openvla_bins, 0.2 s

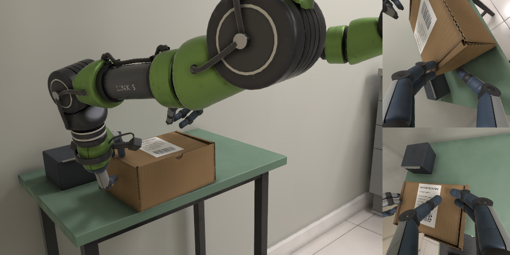R -38 -21 938, -56 73 40, 58 0 82, 19, tips 0 -17 145, 12 16 146, -12 23 148. L -163 79 810, 11 37 92, -3 93 -37, 39, tips 0 29 146, 12 -27 146, -12 -28 147. Base. Camera 387, -4 -96 -28

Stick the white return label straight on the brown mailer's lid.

122 127 136 123 134 120 33 128 128 128 128 128 128 128 128 128 131 128 134 128 128 128 77 128 128 128 128 128 128 128 128 128 128 128 128
